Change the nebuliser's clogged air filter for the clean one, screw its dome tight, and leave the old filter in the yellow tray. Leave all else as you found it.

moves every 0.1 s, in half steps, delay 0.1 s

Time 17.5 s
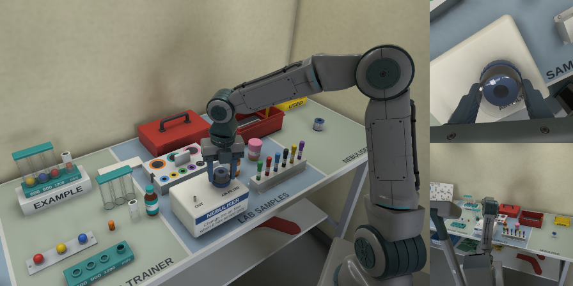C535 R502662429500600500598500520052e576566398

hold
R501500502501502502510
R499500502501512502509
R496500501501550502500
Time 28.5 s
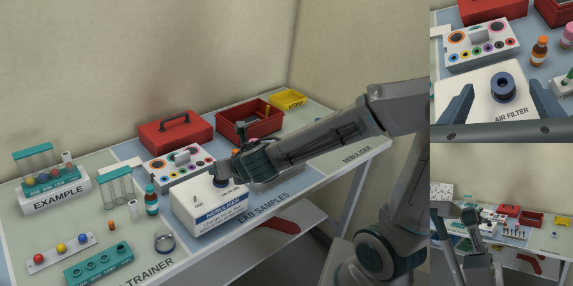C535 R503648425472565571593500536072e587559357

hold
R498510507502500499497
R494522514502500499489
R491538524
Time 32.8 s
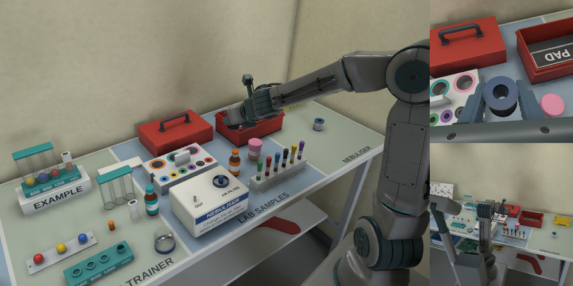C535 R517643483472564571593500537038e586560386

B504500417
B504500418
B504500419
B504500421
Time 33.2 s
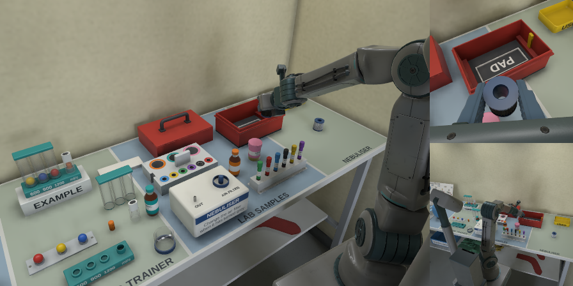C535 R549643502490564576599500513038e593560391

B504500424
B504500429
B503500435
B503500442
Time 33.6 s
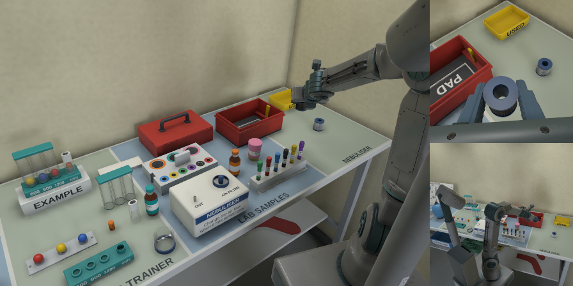C535 R581643511507564576600500491038e599560393

B503500450
B502500458
R498500499e507500502 B501500467
B501500477
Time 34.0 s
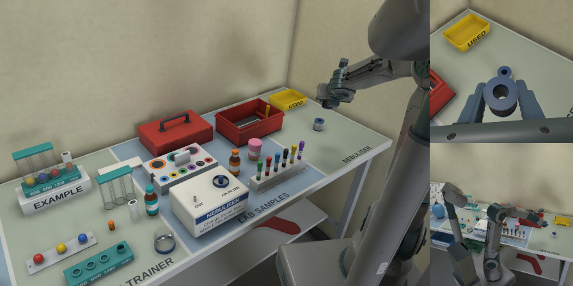C535 R603643513518564575597500477038e604560394

B501500488
R496500501
hold
hold
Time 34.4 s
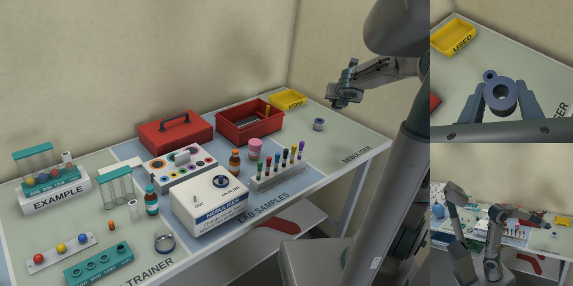C535 R608642513520564574596500473038e605560394

hold
R495500512500498500500 B500500500
R492500528500496500500
R485500553500494500500
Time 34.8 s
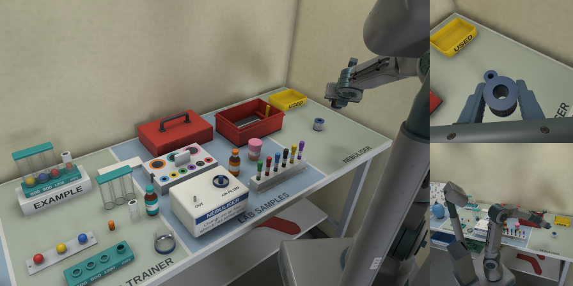C535 R607642515519564574597500474038e607561397

R479500573500490500500
R472500592500488500500
R471500603502488499500
R468502606502486499500
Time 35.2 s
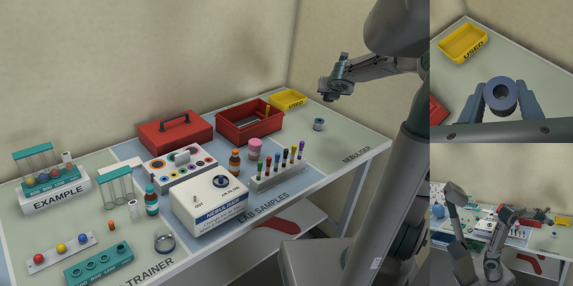C535 R602643532514564575598500481038e616568414

R468506606502486499500
R469514604501486502500e531564595
R469522604501486502500e524572593
R470530601502486499500e511578591
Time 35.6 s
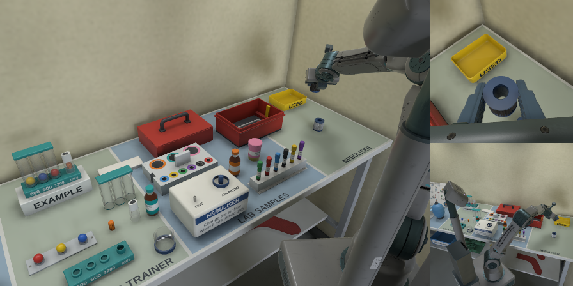C535 R595645555506565576600500491038e622581435

R469540597502488499500
R472548594502488499500
R475554589502488499500
R476552578502490499500
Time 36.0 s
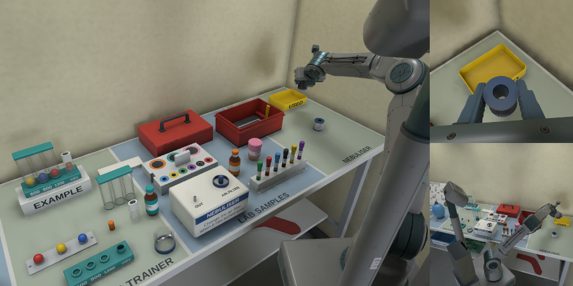C535 R589655575500565576600500501038e621600453

R479548567502492501500
R486536548502494501500
R492522530502496499500
R495508512
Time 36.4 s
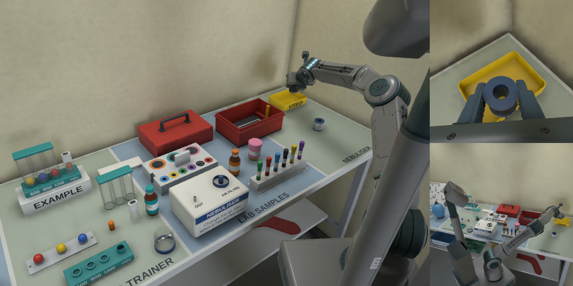C535 R585665588495564576600500506038e617614462

hold
hold
hold
hold
hold
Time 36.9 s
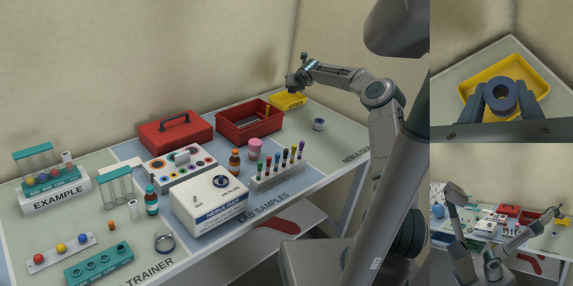C535 R584665589495564577600500507038e617614462

R501498502
hold
hold
hold
R500506506
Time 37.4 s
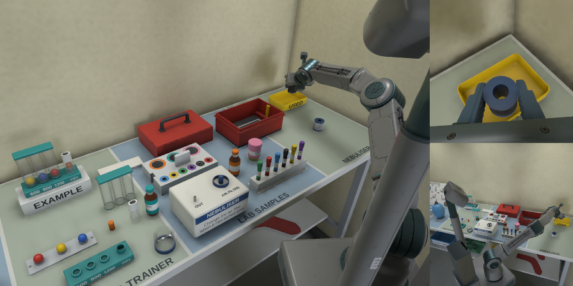C535 R584665589495564577600500507038e617614462

R499514517
R497528530
R495538539
R497548537
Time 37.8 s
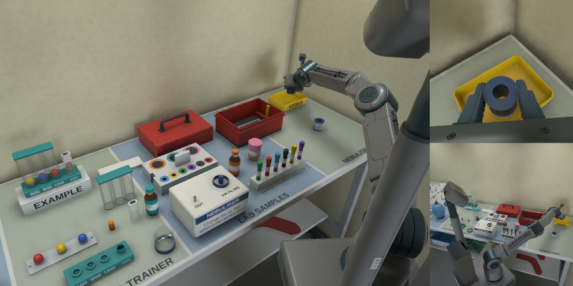C535 R584672596495564576600500507038e613623467

R496550528
R499546517
R500542506
R501532502
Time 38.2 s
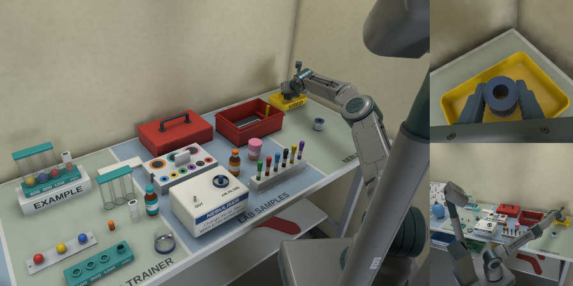C535 R583681599495564577600500507038e609632470

R500524500
R499516498
R499510498
hold
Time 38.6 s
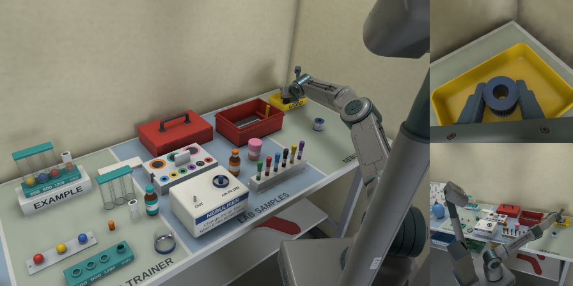C535 R583684599495564577600500507038e609633470

R500506500498498501500
hold
hold
R500502500500500500510
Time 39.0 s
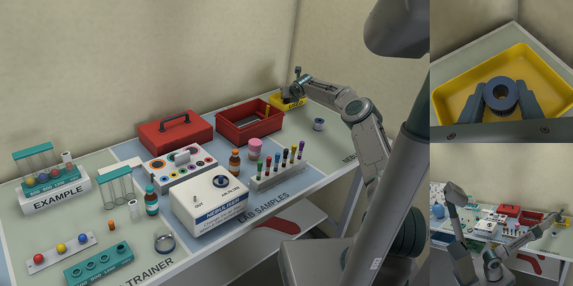C535 R583684599494564577600500508038e610634470

R500500500
R500492500
R502484499498502501504
R503470497
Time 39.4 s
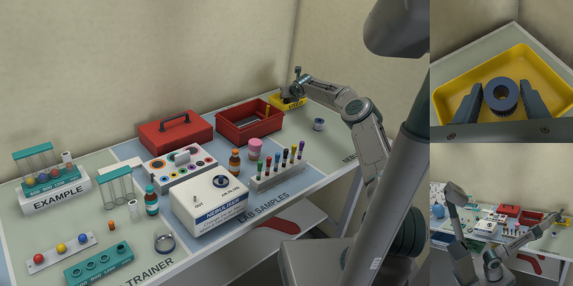C535 R584683599495564577600500507052e609633470

R503456491500500500510
R509440474500502500500e530448482
R518436457498504501510
R526440434498508501500
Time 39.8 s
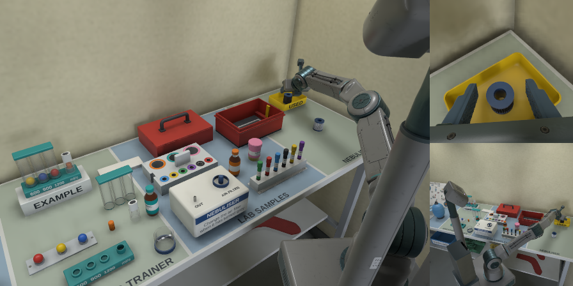C535 R585672594496564576600500505072e615622466

R532452413498510499500
R537468397496512499500
R541484389494512500500
R540496383494514502500e517404419
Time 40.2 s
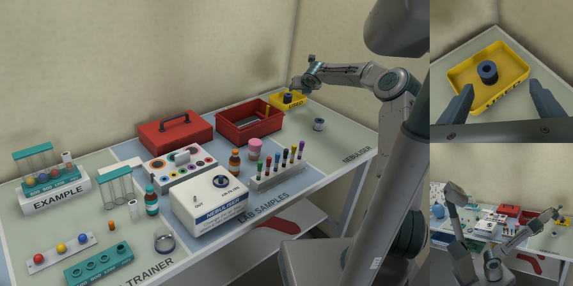C535 R593664573502566575600500497072e622598451

R537504382496514501500e507414420
R535514383496514499500
R532522388494512500500
R526528402494510502500
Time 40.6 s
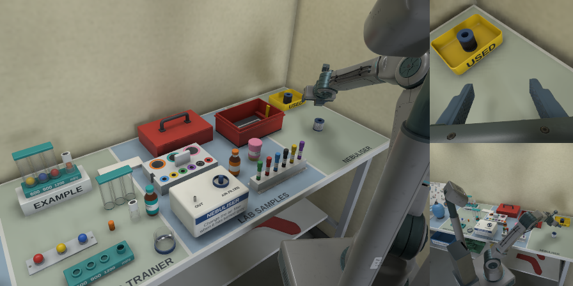C535 R602667545510568573599500486072e622581434

R522528420496510501500
R513524446
R507516467498504499500
R504510484
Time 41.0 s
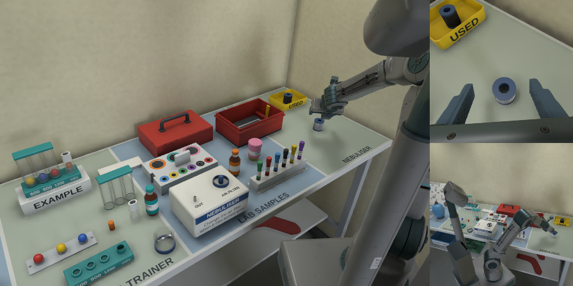C535 R604671535513569571598500482072e620576428

hold
hold
R500500500
R500502500500500500496
R500510506
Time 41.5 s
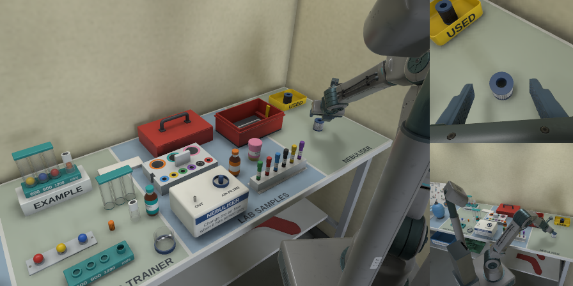C535 R604671534513569571598500482072e620576428

R502522512500500500492e515520521
R505540522
R507550529500500500493
R505548530
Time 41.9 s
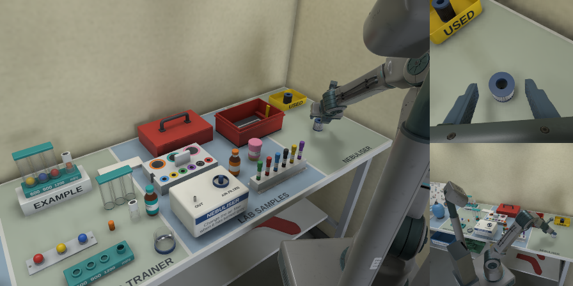C535 R605679539513569571598500482054e624582435

R503538524
R503524516
R500514508
R501504504
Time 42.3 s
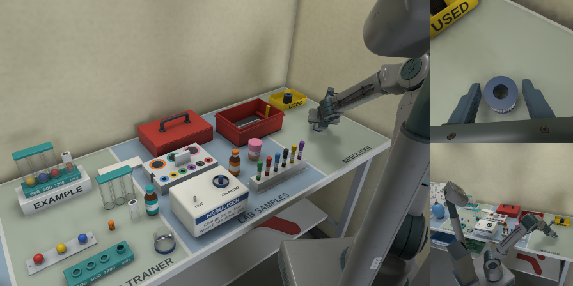C535 R606685542514569571598500482054e625587440

R500502500500500500497
R500500500500500500497
R500500500500500500481
hold
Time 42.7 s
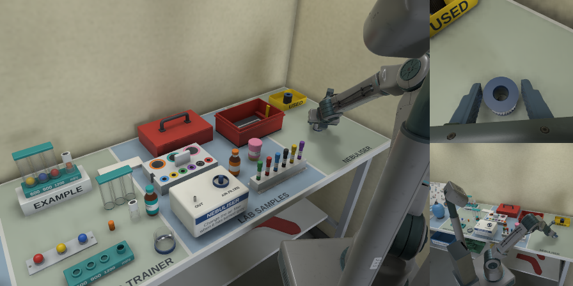C535 R606685543514569571598500482039e625587440

hold
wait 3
R500490500
R499476498
R495456497
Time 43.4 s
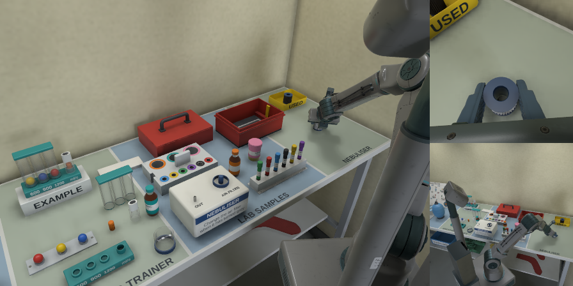C535 R606683543513569571598500482039e624586439

R488438495500496500500
R476422489500492500500e482458455
R459410483500488500500e482456449
R442408474500484500500e481456443
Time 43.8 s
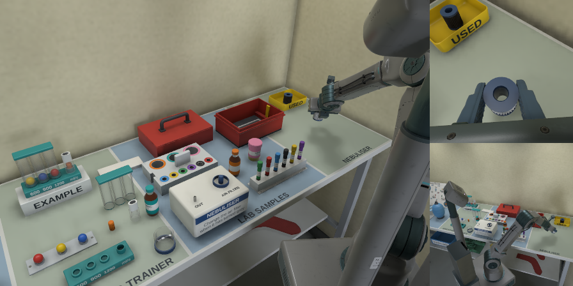C535 R601667540510569571599500487039e620577430

R425410467500478500500
R413420456500472500500
R405434450498470501500
R400454441498466501500
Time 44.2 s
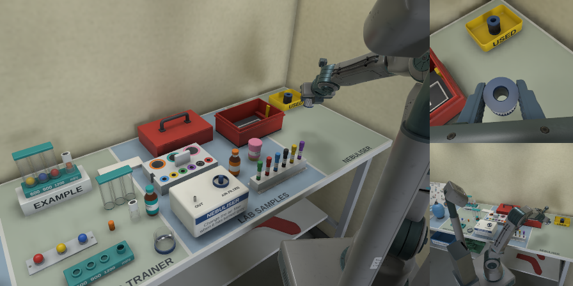C535 R583649531496569572600500506039e617569417

R396472434500464500500
R396486425500462500500
R396496419500460500500e510490470
R402500413500460500500e517494474
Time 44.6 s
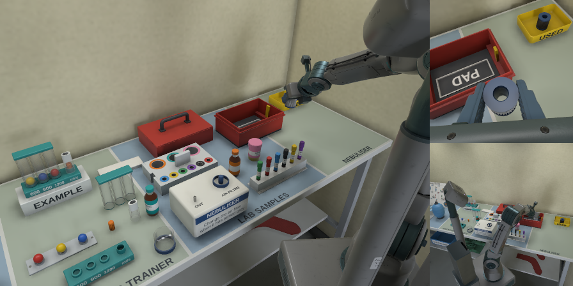C535 R557645513474569567593499537039e616565409

R407502407498458501500e525498478
R411502400498458501500e535504485
R416502396498456501500e547510496
R425502391498456501500e558516505
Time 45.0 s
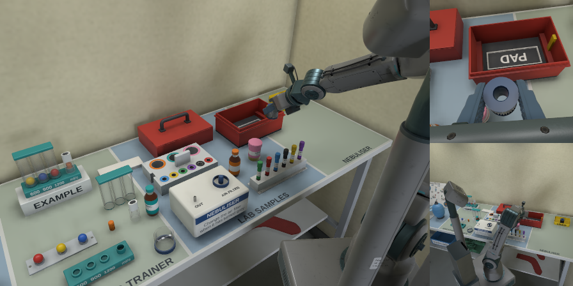C535 R541645494457570557580499561039e621565404

R429500386498454501500
R436500381501454502500
R444502379501454502500
R454504376498452501500
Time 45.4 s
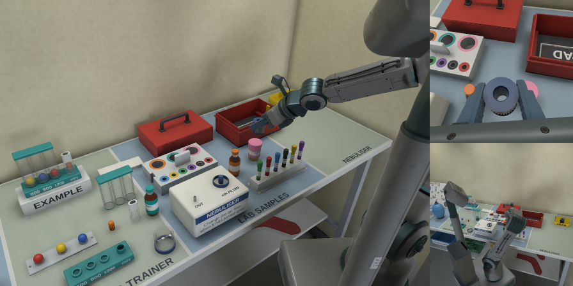C535 R527645469440569540555499583039e633570408

R463506380498454501500
R473510391498458501500e552558566
R480510406498464501500e538554564
R488510435498474501500e525546555
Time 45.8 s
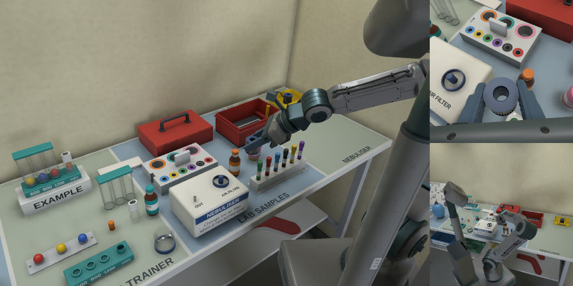C535 R520647445431569520527500596039e644581419

R493506458498484501500e516538545
R498504480500492500500e509526529
R500502494e504510511
Re499502502
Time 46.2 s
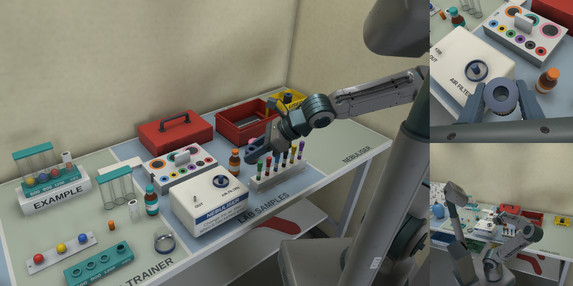C535 R520648439429569514520500598039e646586426

hold
hold
hold
R489500497
R476500491
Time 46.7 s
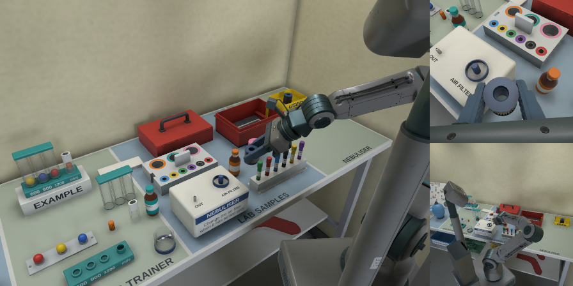C535 R519648439429569514520500598039e645585426

R459502481
R445504477
R435504474e415446476
R435504474e415450468
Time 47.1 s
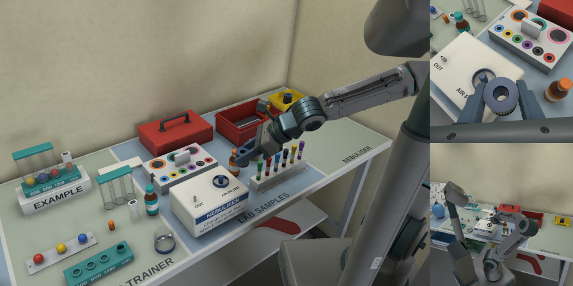C535 R509649435430570514520500598039e630576422

R447508477e422458465
R459514483e435466466
R477522492e448472466
R493528496e457476463
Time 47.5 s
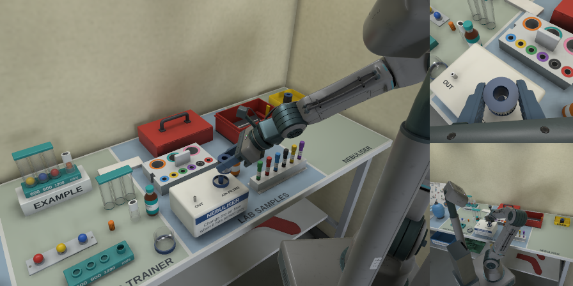C535 R499651431429569514520500598039e616568415

R499532498e458476458
R500532500e452478454
R500532500e449480451
R502528499e450482453
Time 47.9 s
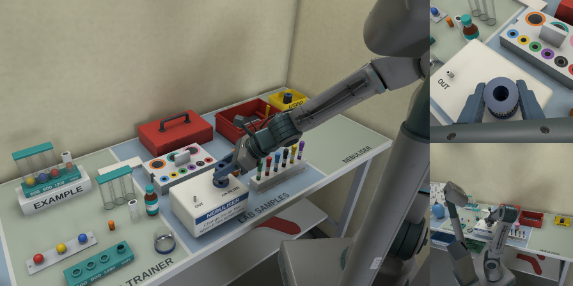C535 R498658431429569514520500598039e606563405

R500520500e460488464
R500512500e474492477
Re486498490
R502504501
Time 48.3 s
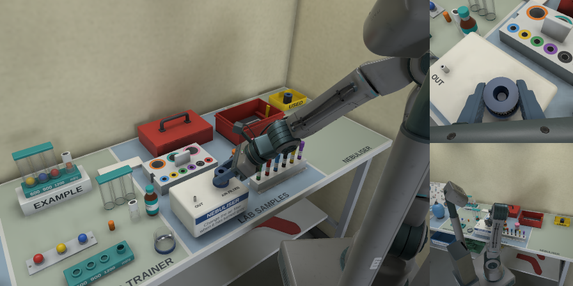C535 R498662431429569514520500598039e600561399

hold
hold
R500500500500500500500
hold
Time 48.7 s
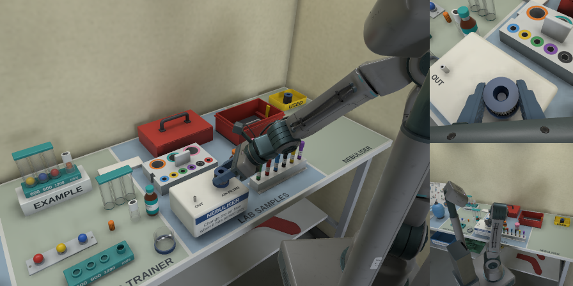C535 R498662431429569514520500598039e600561399

hold
hold
R500500500500500500517
hold
hold
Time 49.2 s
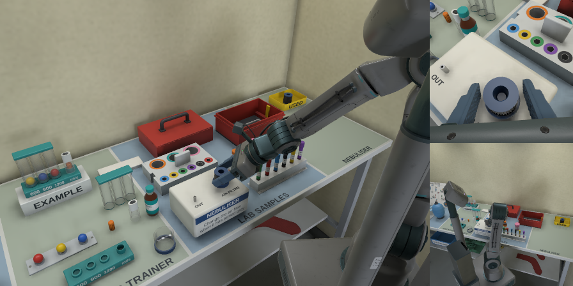C535 R498662431429569514520500598056e600561399

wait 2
R500496500
R502490499499500498503
R502472499
R498448501498502499515
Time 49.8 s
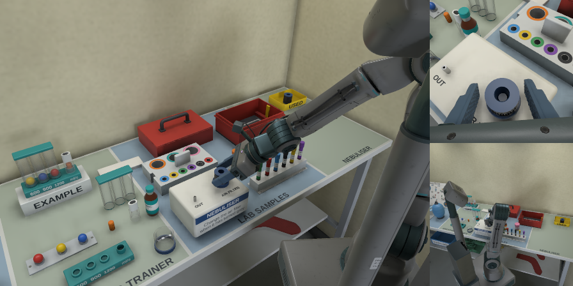C535 R498659431430570514520500598059e606563405

R488436493494510495500
R474444485489516491506
R460464471483524484500
R453482464477532480500
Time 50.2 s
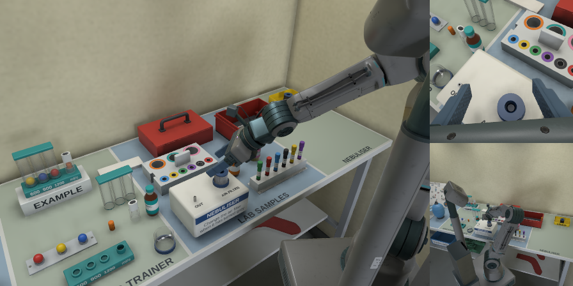C535 R493648428436576516531506595080e611568418

R452494458476536478500
R450498455476536478500
R452500452476534478500
R456502451478534477500
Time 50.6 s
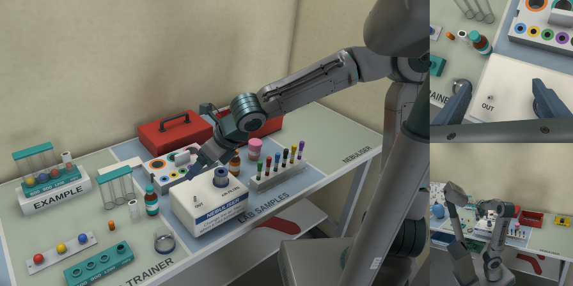C535 R483647418455588516557515581080e592566413

R456502446480534475500
R457502442480534475500
R458510440480534475500
R460518437482534474500
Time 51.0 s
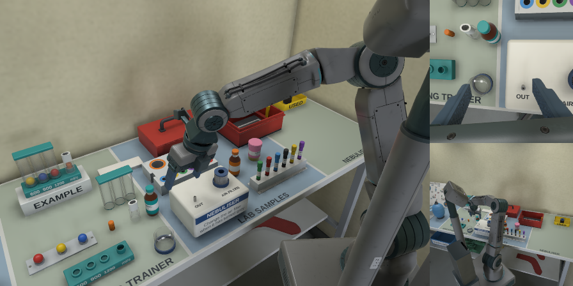C535 R473648407476597511578513561080e572571415

R462534436482534474500
R464552438484532476500
R472566450487526479500
R480572462491518486500
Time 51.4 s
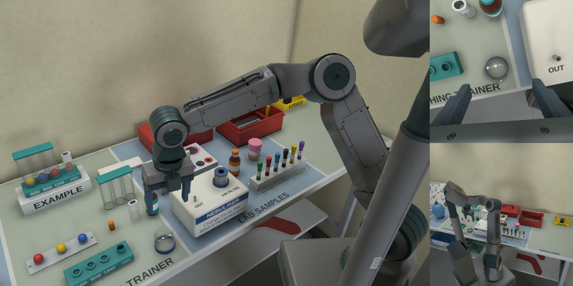C535 R466659394496600503592502540080e551581416

R490562480494510494500
R497542490497504497500
R501522498
hold
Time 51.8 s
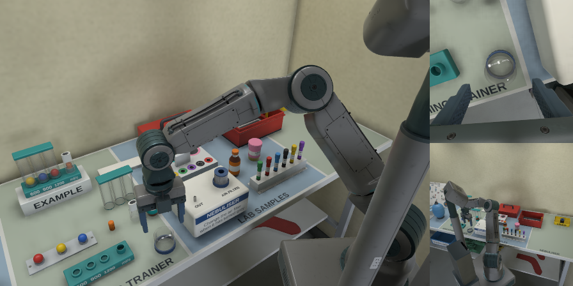C535 R464669391501600500594499535080e545586416

hold
hold
R498512501500500500497
R499526502500500500491
